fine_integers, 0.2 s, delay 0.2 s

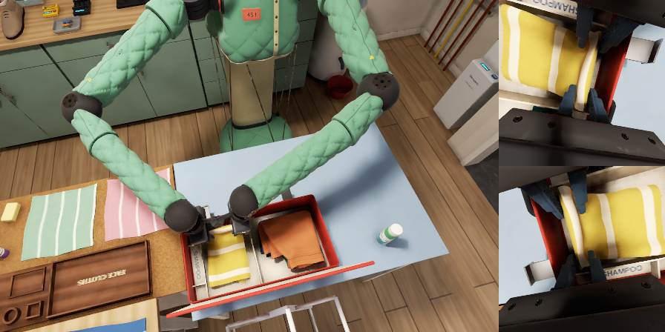R 819 -358 890, 0 22 -97, 100 0 0, 24. L 820 -272 891, 0 -22 -97, -100 0 0, 24. Base. Camera 1119 -261 1836, -48 9 -87, 23 97 -3
81949,-35754,89014,-20990,-21009,-2345,2404,81951,-27220,89084,21019,-21017,2383,2391,0,0,0

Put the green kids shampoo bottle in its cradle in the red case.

82142,-35812,93006,-20992,-21003,-2330,2403,82048,-27251,93130,21018,-21013,2372,2388,-13,13,-2
